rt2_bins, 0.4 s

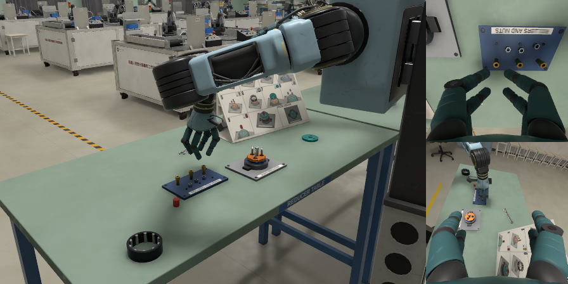R 418 -217 345, 30 76 -57, 95 -22 21, 112, tips 19 -66 131, 19 66 131, -19 66 131, -19 -66 131. L 461 113 79, 14 -2 -99, 17 98 0, 22, tips 18 19 131, 19 -19 131, -19 -19 131, -19 18 131. Base. Camera -191 931 525, 55 -75 -37, -81 -59 -1

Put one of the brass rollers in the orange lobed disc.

0 128 128 128 128 128 128 0 128 128 128 128 128 128 128 128 128 128 128 128 129 127 110 128 128 128 205 128 128 128 128 128 128 128 128 128 128 128 128 128 128 128
